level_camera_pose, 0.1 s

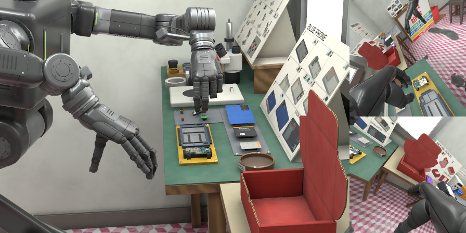R -125 461 971, 0 100 0, 99 0 -15, 96, tips 15 -12 123, 21 106 124, 4 106 125, -13 107 122, -28 104 102. L 44 452 1302, -1 100 1, -7 -1 100, 19, tips 15 -30 124, 24 -63 125, 6 -64 125, -10 -40 66, -21 -40 59. Base. Camera 1329, -2 35 94, 100 5 0
R469615493500600500599500485096t500500500i500500500m500500500r500500500l500500500 L511613575499600501493499600019t500500500i500500500m500500500r500500500l500500500 B500500500

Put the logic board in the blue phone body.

L511622567500600500497500600018t500501500
